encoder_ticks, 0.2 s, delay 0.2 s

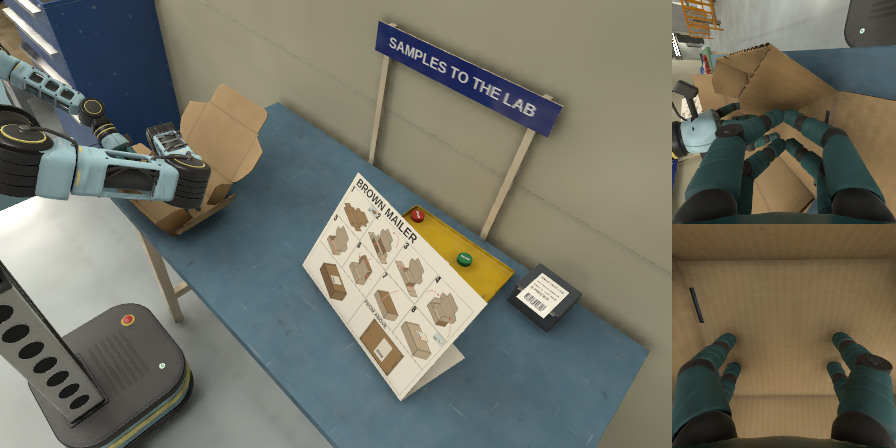R joints 60 19 -97 91 61 -75 -16, 391 -22 16, 0 0 -100, -5 100 0, 101, tips 18 -58 132, 19 59 132, -19 58 132, -19 -59 132. L joints 34 65 -81 106 127 -31 -95, 339 116 46, 4 -82 -57, -3 57 -82, 0, tips 18 6 131, 19 -7 130, -19 -5 130, -19 8 131. Torso joints 775. Base. Camera 18 -972 956, 51 45 -73, 71 -70 6
2736,2268,947,3078,2742,1197,1869,101,18,-58,132,19,59,132,-19,58,132,-19,-59,132,2438,2783,1127,3250,3491,1694,964,0,18,6,131,19,-7,130,-19,-5,130,-19,8,131,775,0,0,2048

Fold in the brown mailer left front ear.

2773,2293,980,3131,2791,1135,1868,94,18,-54,133,19,52,133,-19,51,133,-19,-53,133,2431,2795,1141,3249,3502,1682,952,0,18,4,130,19,-4,129,-19,-1,129,-19,5,129,774,0,0,2048
